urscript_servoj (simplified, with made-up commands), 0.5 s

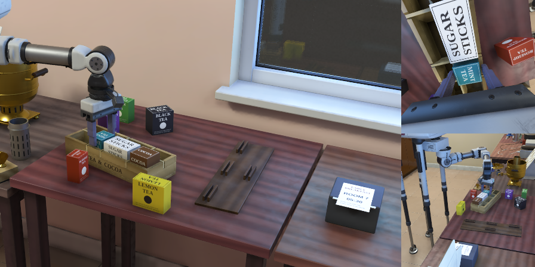R joints -54 93 89 122 86 89 28, 648 -54 80, 0 -1 -100, -99 11 0, 61. Torso joints 564. Base. Camera -468 -976 750, 80 44 -41, 50 -86 5
servoj([-0.9364, 1.6314, 1.5538, 2.1242, 1.5047, 1.5478, 0.4948])
rq_move(114)
set_torso([0.564])
set_base([0.000, 0.000, 0.0000])

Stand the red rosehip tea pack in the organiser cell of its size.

servoj([-0.9993, 1.7125, 1.3769, 2.2526, 1.3357, 1.6208, 0.2959])
rq_move(121)
